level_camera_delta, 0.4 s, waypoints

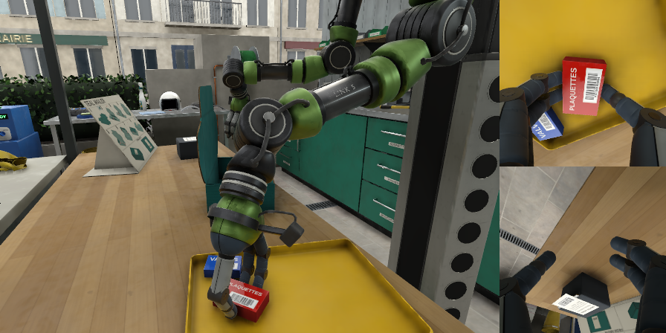R -55 193 1087, -14 98 12, -45 4 -89, 65, tips 0 -42 146, 12 41 147, -12 40 146. L -19 293 333, 0 100 1, -47 0 -88, 40, tips 0 28 145, 12 -29 147, -12 -29 147. Base. Camera 316, -1 29 96, 100 2 0

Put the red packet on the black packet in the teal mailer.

R500500500500500500499t500500500i500501500m500500500 L500437554499492499485t500490497i500509498m500510498 B500500500
